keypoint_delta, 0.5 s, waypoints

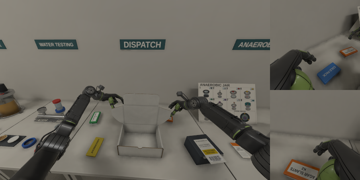R 266 444 552, -49 86 14, 30 1 95, 81, tips 15 -2 125, 23 95 126, 6 95 125, -10 41 66, -22 39 59. L -109 401 548, 59 77 -25, -45 6 -89, 91, tips 15 6 124, 24 -99 125, 6 -100 125, -10 -40 66, -21 -39 60. Base. Camera 1341, 0 44 90, 100 0 0

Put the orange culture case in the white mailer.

R500500501500501501500500501t500500500i500500500m500501500r500500500l501500500 L565556534500496494506495501t500501500i500499500m500500500r500500500l501500500 B500500500
